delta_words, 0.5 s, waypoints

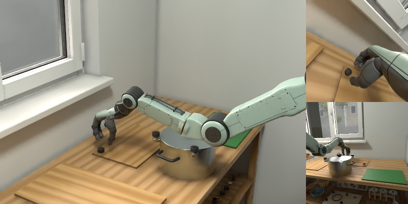R -181 805 1595, -8 99 7, -73 -10 67, 44, tips 20 24 148, 31 87 150, 8 88 150, -13 48 80. Base. Camera 1662, 1 37 93, 100 -2 0

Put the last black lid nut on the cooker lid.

R left 15 down 45 near 2 close 12t500506500i500493500m500493500r500500500 B500500500
